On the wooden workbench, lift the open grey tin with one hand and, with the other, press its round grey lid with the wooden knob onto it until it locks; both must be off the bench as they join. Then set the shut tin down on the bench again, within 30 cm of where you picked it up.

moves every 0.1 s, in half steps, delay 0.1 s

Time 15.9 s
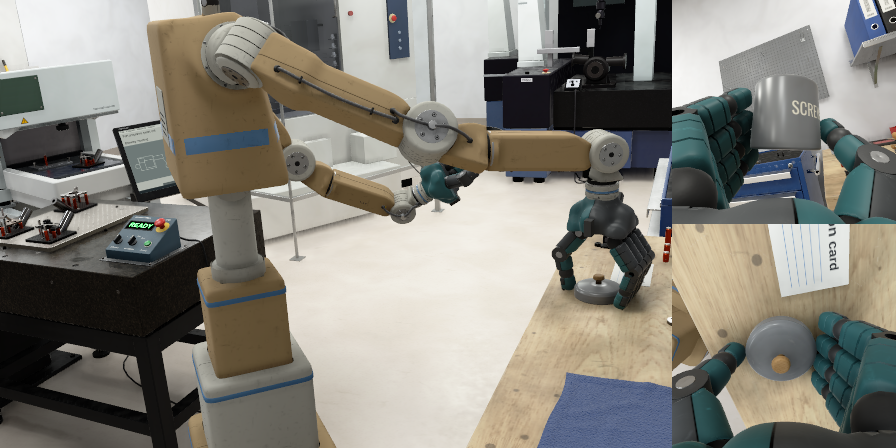C517 R620641563501600500579499439087t500438680i543551684m514551684r486551684l457551684e535559562 L589601691579446472480520404078t500556680i543452684m514452684r486452684l457452684e465595697

Rt500514500i500493499m500493499r500493499l500493499
Rt500525497i500489498m500488498r500488498l500489498
Rt500529497i500488499m500488499r500488499l500488499
Rt500531496i500487499m500486499r500486499l500487499
hold
R492492500t500529497
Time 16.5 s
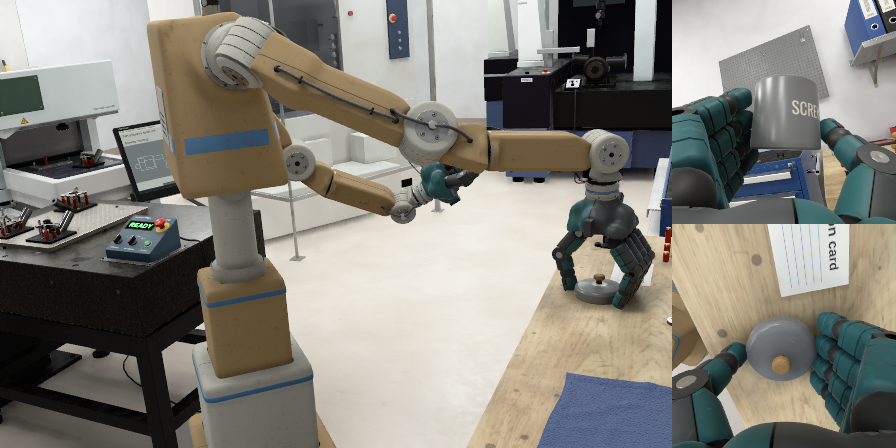C517 R620641563501600500579499439082t500441680i543549683m514549683r486549683l457549683e535559562 L589601691579446472480520404078t500556680i543452684m514452684r486452684l457452684e465595697

R496474504500500498500t500528497m500487498r500487498
R502452510502500498500t500527497
R508424524504500498500i500488498l500488498
R509408540504498498500t500526497m500488498r500488498
R509404554506496498500
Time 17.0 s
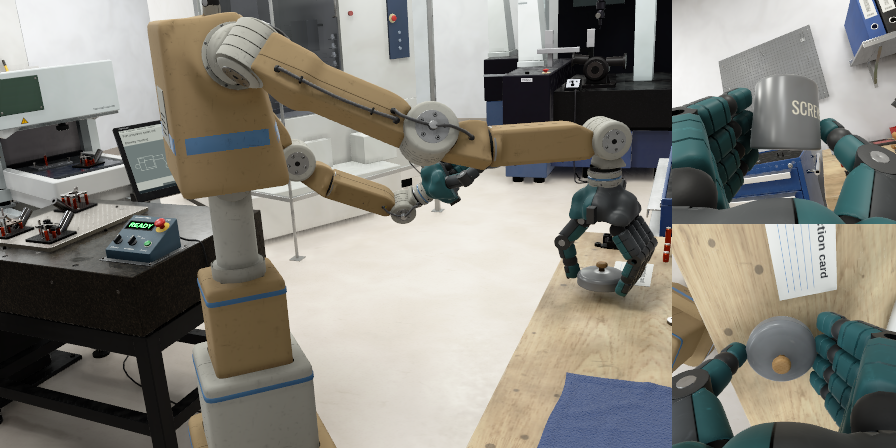C517 R622632565502600501579499439082t500441680i543549684m514549684r486549684l457549684e536559561 L589601691579446472480520404078t500556680i543452684m514452684r486452684l457452684e465595697

R505412564508496500500
R503418574508496500500
R499424580508494500500
R495432584508492500500
R493434586508492502500
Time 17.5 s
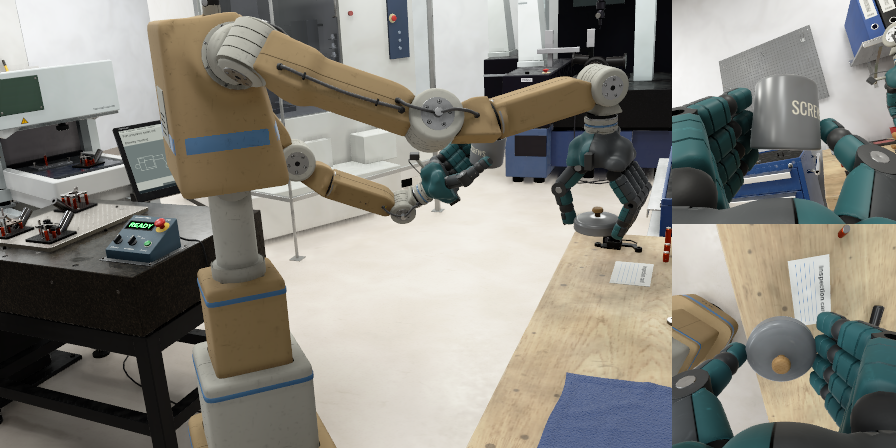C517 R625610583504600507581501442082t500440680i543548683m514548683r486548683l457548683e539554566 L589601691579446472480520404078t500556680i543452684m514452684r486452684l457452684e465595697

R489438590508492502500
R487442590508492500500
R483446592508492500500
R481444592508492500500
R479448592506490502500
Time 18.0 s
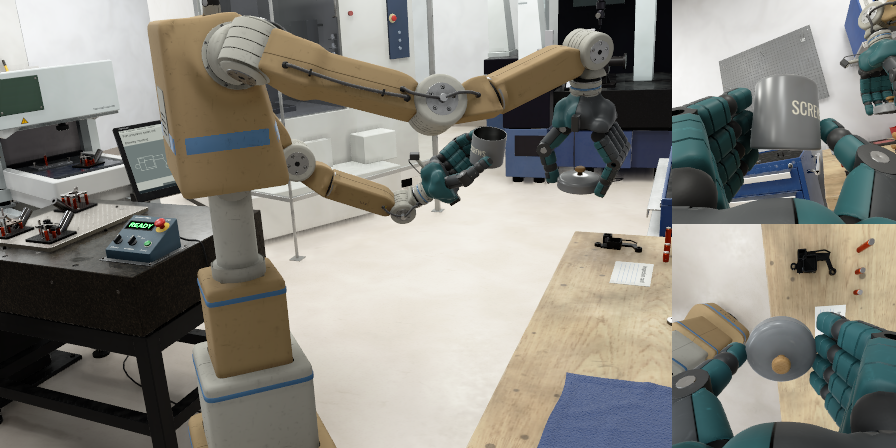C517 R623595607503599514585505448082t500440680i543548683m514548683r486548683l457548683e542548577 L589601691579446472480520404078t500556680i543452684m514452684r486452684l457452684e465595697

R477450592506490502500
R471452594506490502500
R469454594506490500500
R467456595506490500500
R463458593506488500500
